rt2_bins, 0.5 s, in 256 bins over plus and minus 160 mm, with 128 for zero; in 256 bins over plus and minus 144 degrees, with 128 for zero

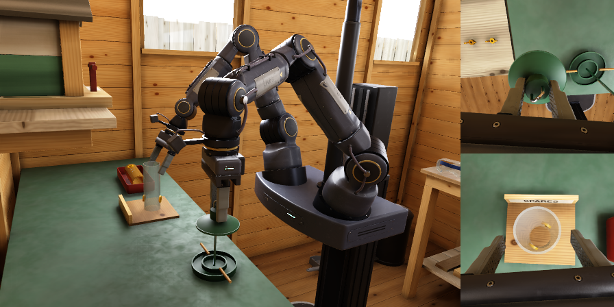R 493 -301 162, 49 5 -87, 10 -100 0, 90. L 530 261 250, -1 0 -100, -17 -99 0, 32. Base. Camera 816 827 550, -46 -85 -28, -88 46 5

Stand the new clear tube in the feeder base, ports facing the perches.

0 145 129 109 128 128 128 75 128 128 128 128 128 128 255 128 128 128
